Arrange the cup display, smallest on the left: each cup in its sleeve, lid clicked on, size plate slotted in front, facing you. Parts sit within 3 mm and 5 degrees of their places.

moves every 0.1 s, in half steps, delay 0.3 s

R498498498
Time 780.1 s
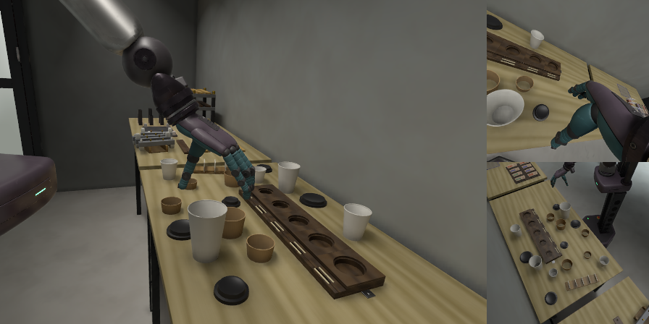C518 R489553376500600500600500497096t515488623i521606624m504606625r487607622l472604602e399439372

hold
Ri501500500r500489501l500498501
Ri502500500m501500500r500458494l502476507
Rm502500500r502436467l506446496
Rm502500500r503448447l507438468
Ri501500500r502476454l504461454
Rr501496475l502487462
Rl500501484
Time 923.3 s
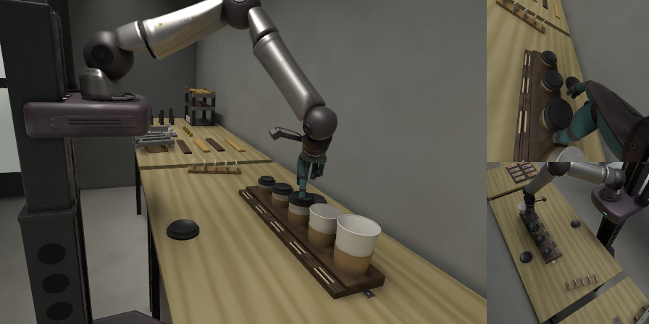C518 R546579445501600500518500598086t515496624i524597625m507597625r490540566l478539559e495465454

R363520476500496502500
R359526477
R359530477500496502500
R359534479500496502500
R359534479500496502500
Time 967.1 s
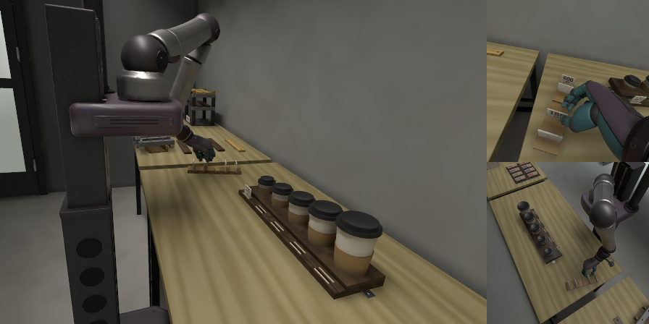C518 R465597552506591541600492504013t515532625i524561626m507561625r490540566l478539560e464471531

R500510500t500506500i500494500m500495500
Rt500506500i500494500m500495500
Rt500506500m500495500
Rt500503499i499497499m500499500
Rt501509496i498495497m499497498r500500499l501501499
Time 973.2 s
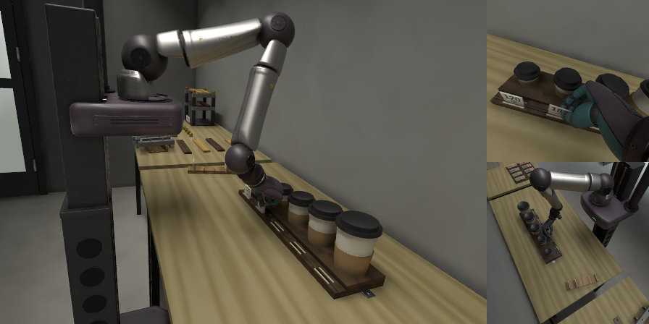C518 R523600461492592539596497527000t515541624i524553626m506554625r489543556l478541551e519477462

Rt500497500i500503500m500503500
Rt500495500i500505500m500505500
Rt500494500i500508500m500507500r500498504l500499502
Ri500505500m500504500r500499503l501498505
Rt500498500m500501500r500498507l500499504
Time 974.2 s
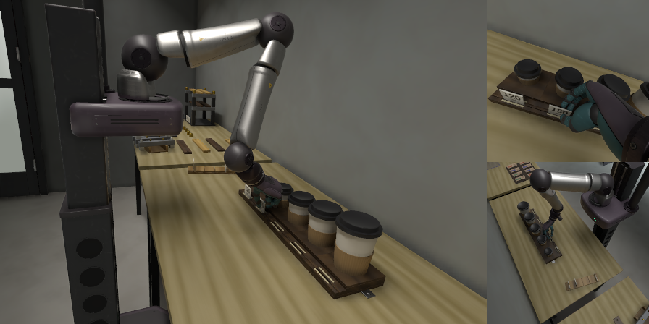C518 R523601462493593537596496528012t515533624i524561626m506560625r490541562l478540556e518476464

hold
Rr500499501
Rl500499501
Rr500499501
hold
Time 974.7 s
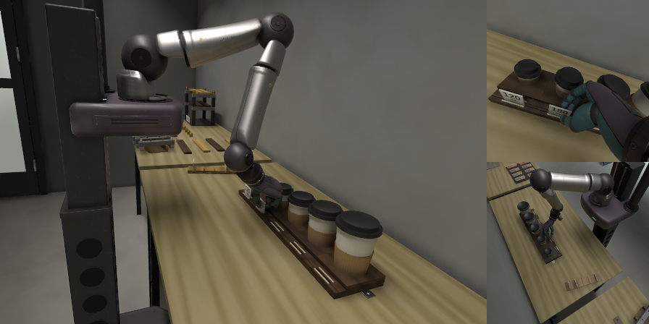C518 R523601462493593537596496528012t515533624i523560626m506560625r490541565l478540558e518476464

hold
hold
hold
hold
hold
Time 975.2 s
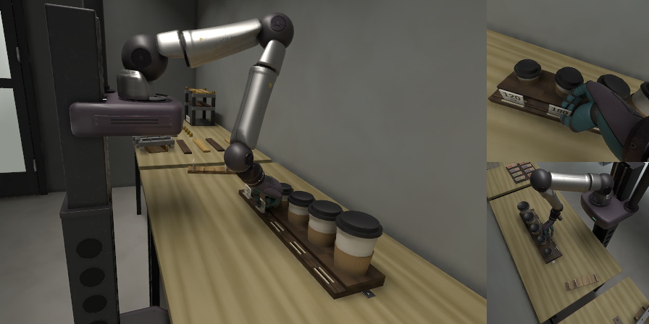C518 R523601462493593537596496528012t515533624i523560626m506560625r490540566l478539559e518476464

hold
R499490496
R499478492
R500462488
R498450486500498500500t500498500i500501500m501502501
R487444496500488500500
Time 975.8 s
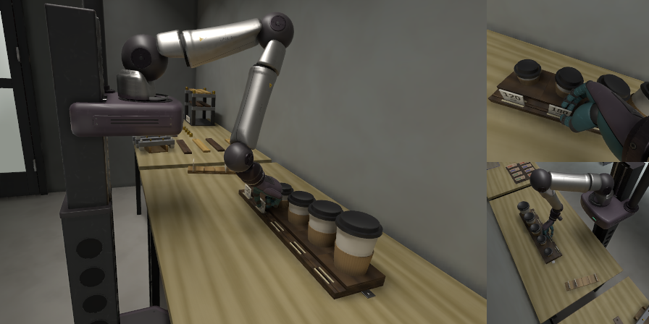C518 R523601462493593537596496528012t515533624i523560626m506560625r490540566l478539559e518476464

R472448512500474500500m500501500
R451454536502456500500e480466529
R436464558502442500500
R425470578502428500500
R421476593502418500500
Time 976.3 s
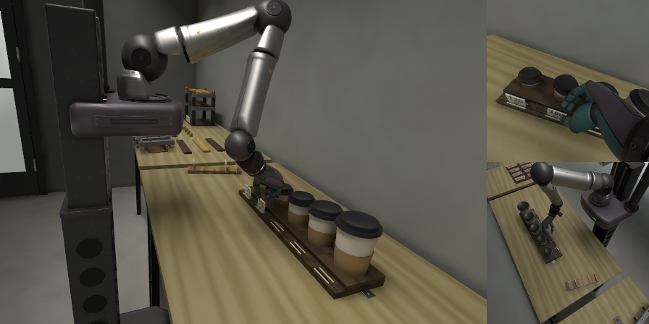C518 R521592460491593536594496533015t514532624i523561626m506562626r490540566l478539559e515467464

R423482603502412500500
R427488608502410500500
R432492612502410500500e454484598
R437494615502410502500e447488601
R443496618502410502500e441490602
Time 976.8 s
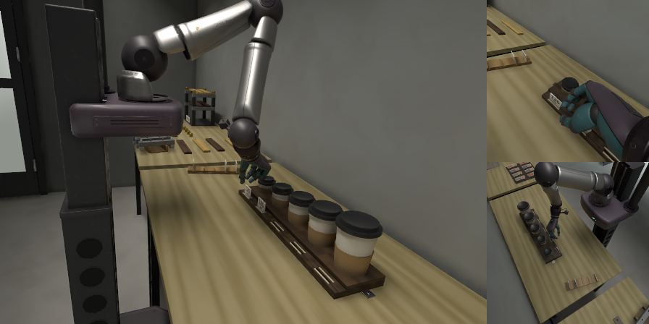C518 R506586476475593528567496574015t514531624i523561626m506562625r490540566l478539559e510462476

R447496619502412502500e436492595
R454498620502412502500e431498593
R458500620502412502500e431506591
R462502621502410502500
R466502623502410502500
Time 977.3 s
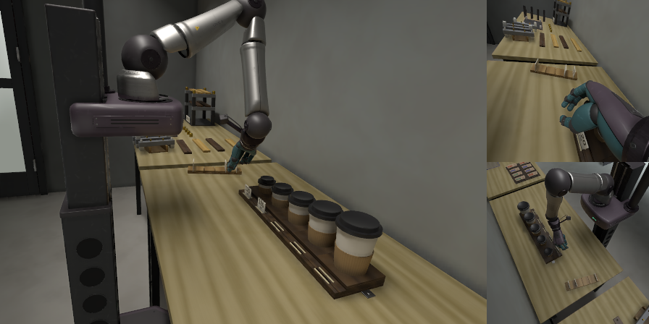C518 R494585499462592508509495599015t514531624i523561626m506562625r490540566l478539559e499459496

R472504624502410502500
R477504625502412502500
R482506624502412502500
R486508623500412502500
R492510623500412500500
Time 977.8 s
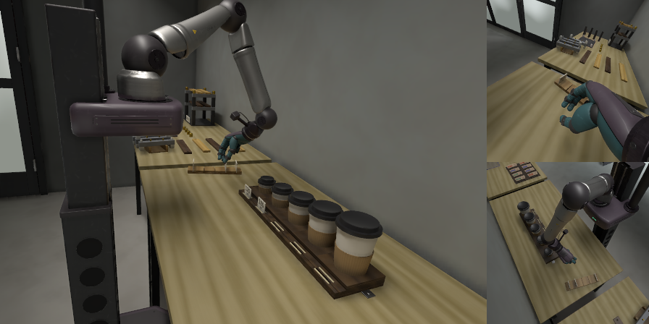C518 R486585523463592485448493585015t514531624i523561626m506562625r490540566l478539559e485462514

R498512620500414500500
R505514611500420500500
R509516598500428502500
R509520575500442500500
R508520555502456500500
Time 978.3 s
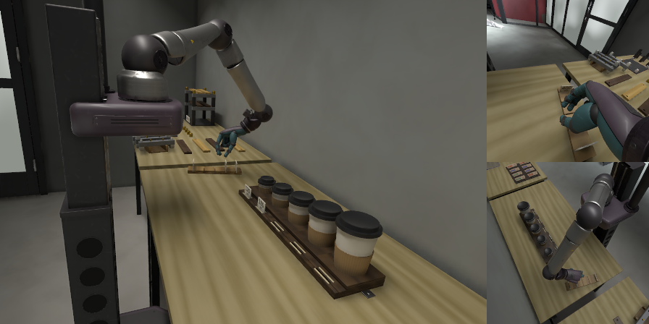C518 R485587548478591466408492538015t514531624i523561626m506562625r490540566l478539559e475477528

R507522531502472500500
R504520514
R502516502
R500510498
hold
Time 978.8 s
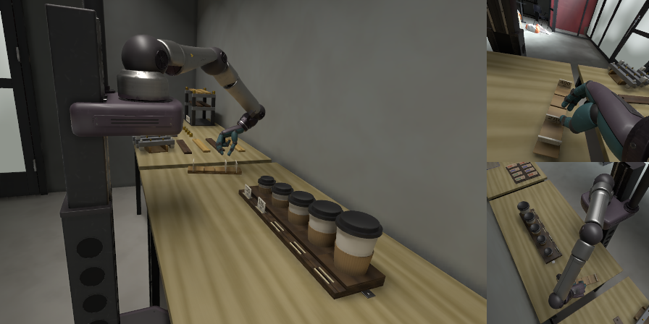C518 R487591564493591460400491498015t514531624i523561626m506562625r490540566l478539559e472498533

hold
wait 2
R499498496
R499502494t501501500i500499500m500499500
R499510492500498500500
R498518490
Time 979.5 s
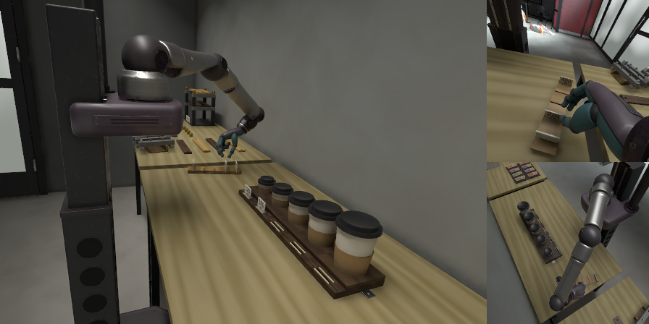C518 R487594565493591460400491496015t514531624i523561626m506562625r490540566l478539559e472502533

R498526490t500501500
R498528490
R499526492
R499518492t500505500i500494500m500496500
R497512494
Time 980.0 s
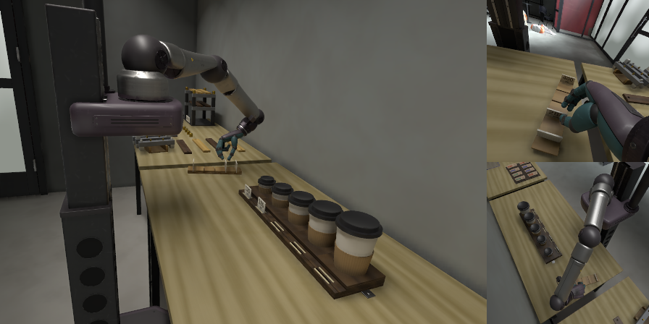C518 R487597564494591460401491495013t515533624i523560626m506561625r490540566l478539559e472504533

R497508494t500505500i500494500m500495500
Rt500505500i500494500m500495500
Rt500505500m500495500
Rt500502500i500496499m500495500
Rt500505498i499496498m500499499
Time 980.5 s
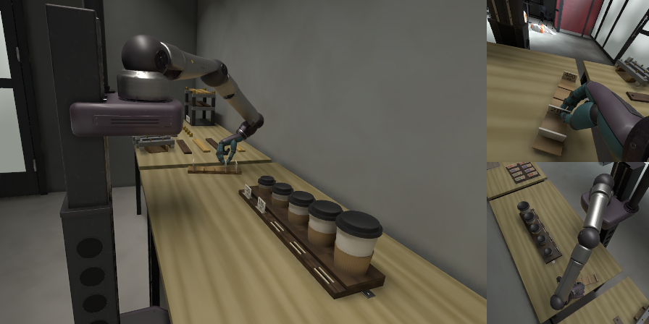C518 R487601563494591460401491495003t515538625i524555626m506556625r490540566l478539559e473507532

Rt501513495i498493497m500496497r500500497l501501498
R500492498t502520491i498491496m500494495
R500482498i498490496m500493496l501501497
R501466492500504500500m499492496r500500497
R505452479500510500500t502518493l501500498
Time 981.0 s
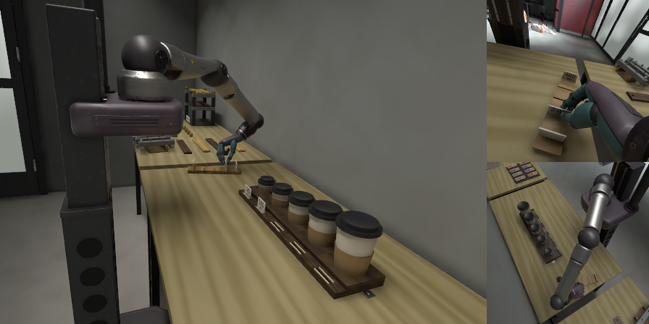C518 R487601563494591460401491495000t515539624i524552626m506554625r490540565l479539558e473507532

R516444457500522500500i496490496r500500497l500500498
R526444431498540500500r500500497l500500498
R536450403498558500500e541388465
R542456380496574501500r500501497l500501498
R546464364496584501500
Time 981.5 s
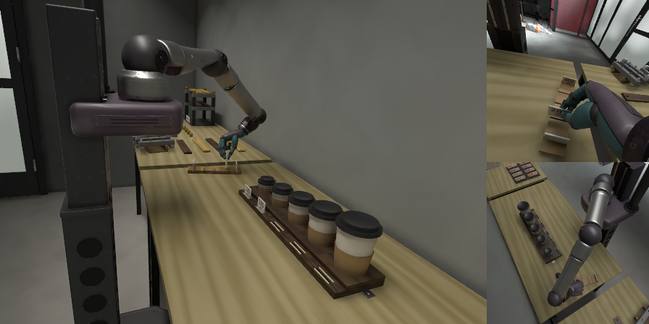C518 R489593559491591460400491503000t515540624i524552626m506553625r490540561l479540555e473498533

R545470356496590501500
R542476352496592503500r500501498l500501498
R542480350496592503500
R540484348496592503500
R539488346496592503500r500502499
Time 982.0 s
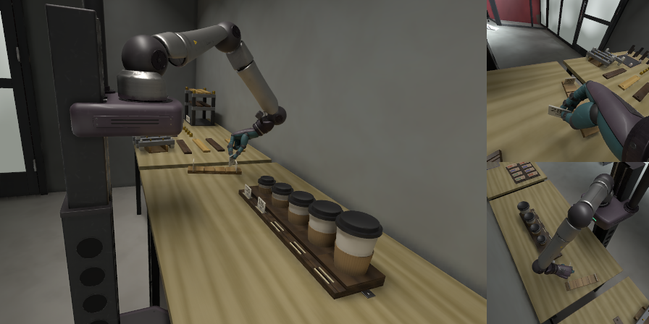C518 R497586535471590469416491554000t515540624i524552626m506553625r490541558l478541553e483476523

R537492347498590502500
R537494347498590502500
R535496347499590504500
R535500347499592504500
R535502347501592504500
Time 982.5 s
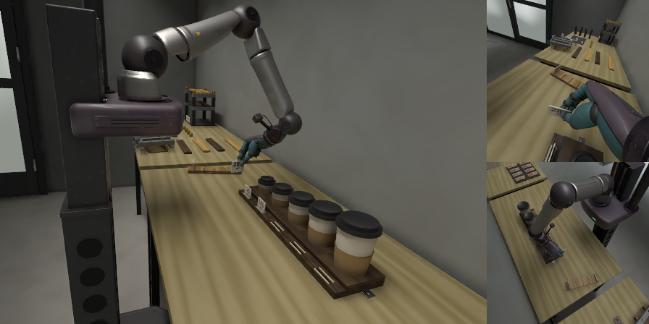C518 R505583505456589492467492594000t515540624i524552626m506553625r490543556l478542551e498466504

R535506347500592502500
R535510347500592502500
R536514349500590502500
R536518351502590502500
R539522355502590502500
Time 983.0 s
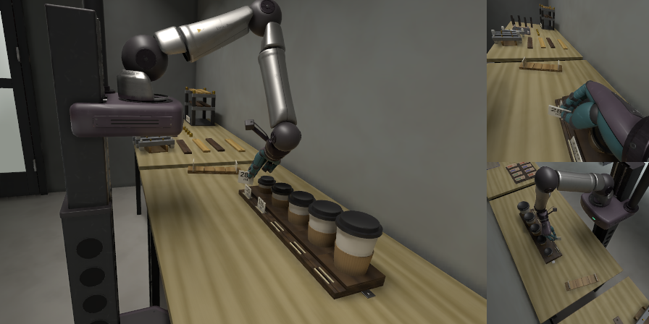C518 R513583475458588522532492594000t515540624i524552626m506553625r490543556l478542551e511466479

R540528362502588502500
R544534376502582502500
R545538400502568502500
R550542428500552500500
R546540459500534500500
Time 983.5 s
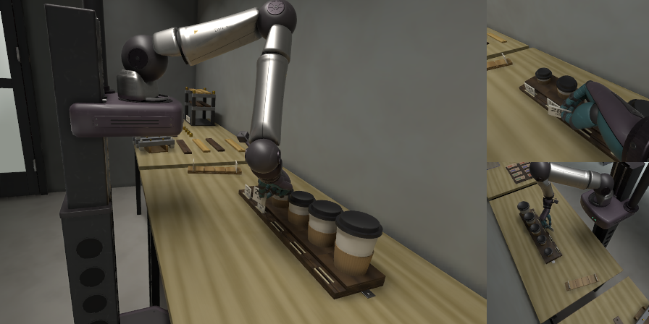C518 R522588446478587545582492556000t515540624i524552626m506553625r490543556l478542551e517471452

R538532484
R526522498
R515510504
hold
hold
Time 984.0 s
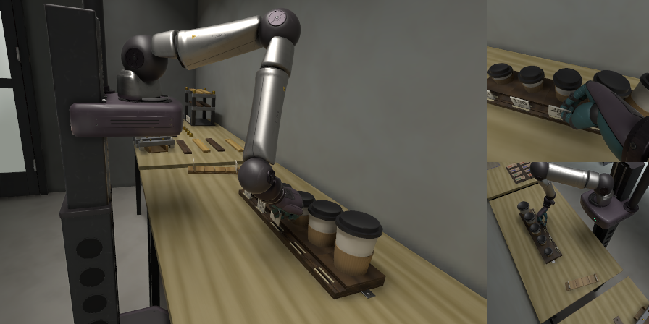C518 R532596435492586550595492529000t515540624i524552626m506553625r490543556l478542551e518478439

R498500502
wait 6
R498500500
R498502502502502502500
R496502503503504504500
R496502503503504504500
R498504500
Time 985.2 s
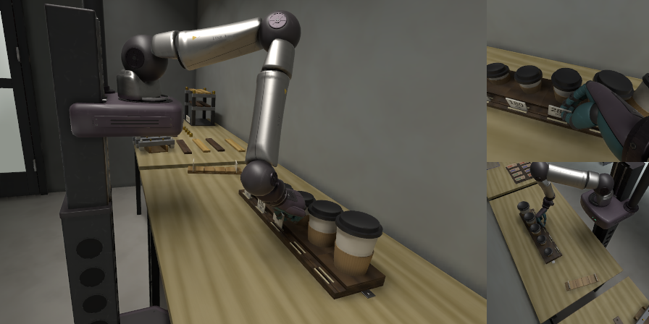C518 R533597435492586550595492529000t515540624i524552626m506553625r490543556l478542551e519479440

R498506500
R498508500
R498508500
R499506496
R499504496
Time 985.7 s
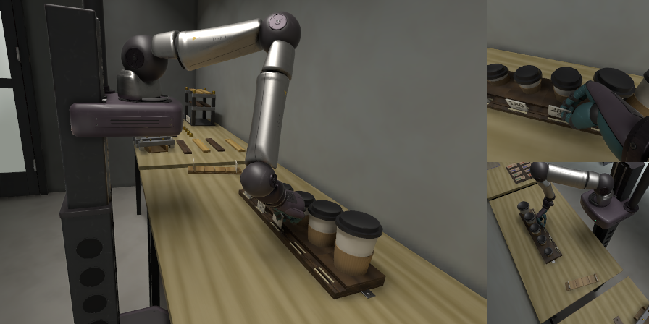C518 R533598436491586551596493527000t515540624i524552626m506553625r490543556l478542551e519480439

R499504496496500499500
R496504503491500497500
R495506505487500494500
R495506507485500494500
R495506507487500494500
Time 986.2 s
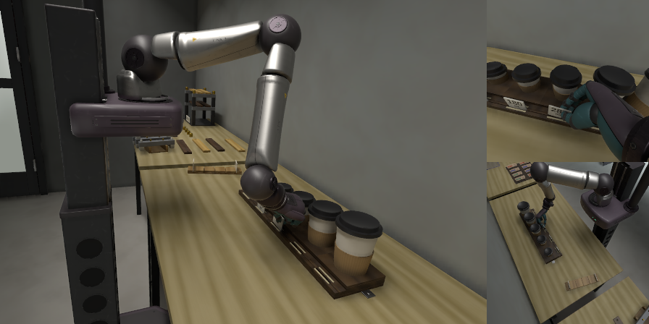C518 R533599435492586551596493527000t515540624i524552626m506553625r490543556l478542551e519481439

R497504507t503514495i498492497m500495497
R497502505495500497500t501505498i499497499m500498499
Rt500499500i500501500m500501500
Rt500497500i500503500m500503500
Rt500495500i500506500m500505500
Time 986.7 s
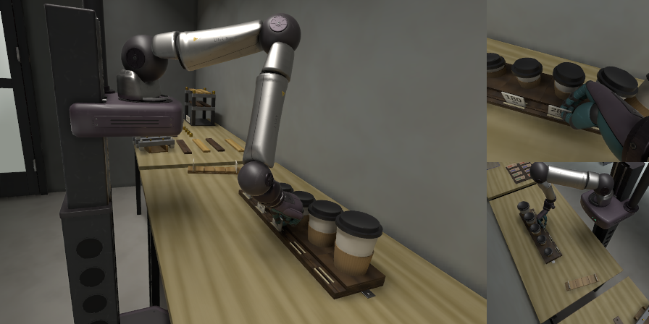C518 R533601436495590543596492527000t515540624i524552626m506553625r490543556l478542551e519481442

Rt500494500i501511500m500506500r500498504l501498504
Rt500496500i500506499r500499503l500499503
Rt500499500r500498507l501498506
Ri500499500r500499504
Rr500500504l500500503
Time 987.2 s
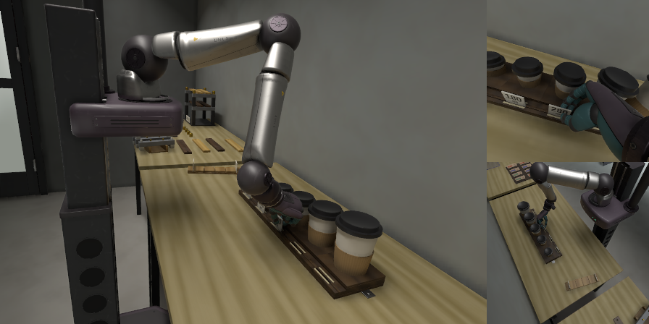C518 R533601436495590542596492528008t515535624i524558626m506558625r490543556l478541552e519481442

Rr500500502l500500502
Rr500500502l500500502
hold
Rr500500502
Rr500499501
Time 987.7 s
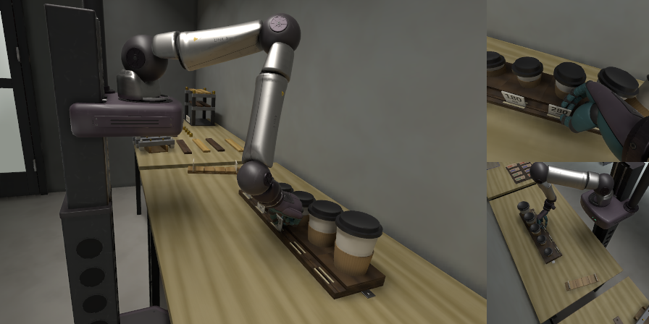C518 R533601436495590542596492528012t515533624i524560626m506561625r490541563l478540558e519481442

Rr500499501
hold
hold
hold
hold
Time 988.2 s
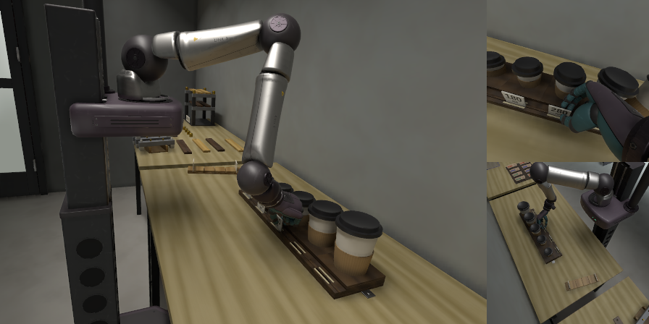C518 R533601436495590542596492528012t515533624i524560626m506561625r490540566l478539559e519481442

hold
hold
R500498498
R501490496
R503480491
